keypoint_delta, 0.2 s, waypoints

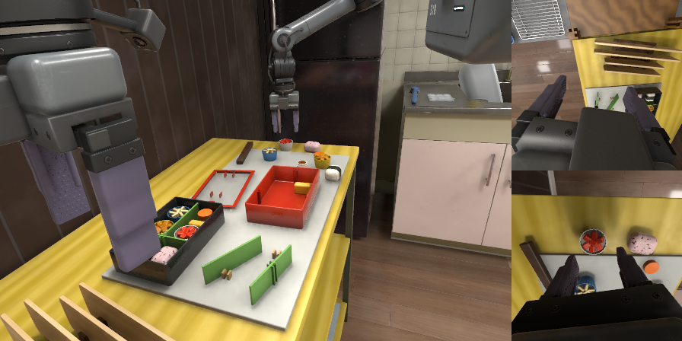R 78 343 1095, 1 100 0, 98 -1 -19, 61. L -131 129 209, 0 100 0, -78 0 62, 94. Base. Camera 1279, -3 41 91, 100 8 0

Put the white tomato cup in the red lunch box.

R499500518501499505499500497 L500500500
